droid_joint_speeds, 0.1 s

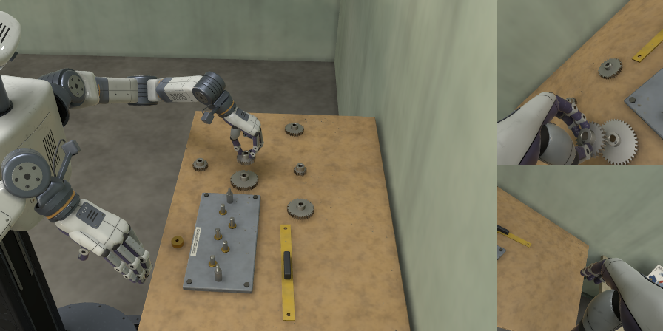R joints 104 69 -62 119 -94 100 -132, 456 -298 358, 0 0 -100, 100 0 0, 96, tips 15 -12 123, 21 106 124, 4 106 125, -13 107 122, -28 104 102. L joints 22 57 -11 116 48 -82 30, 528 367 95, 0 0 -100, -100 -5 0, 16, tips 15 -29 124, 25 -61 126, 6 -58 125, -10 -43 56, -22 -41 51. Torso joints 689. Camera 840 -865 1105, -19 74 -64, 97 23 -1

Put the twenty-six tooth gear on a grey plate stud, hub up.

[0.00, 0.01, 0.00, 0.00, 0.00, 0.00, -0.01, 0.00, 0.000, 0.000, 0.000, 0.000, 0.000, 0.000, 0.000, 0.000, 0.000, 0.000, 0.000, 0.000, 0.000, 0.000, 0.000, 0.40, -0.45, -0.50, 0.25, -0.42, -0.46, 0.41, 0.99, 0.000, 0.000, 0.000, 0.000, 0.000, 0.000, 0.000, 0.000, 0.000, 0.000, 0.000, 0.000, 0.000, 0.000, 0.000, 0.000]
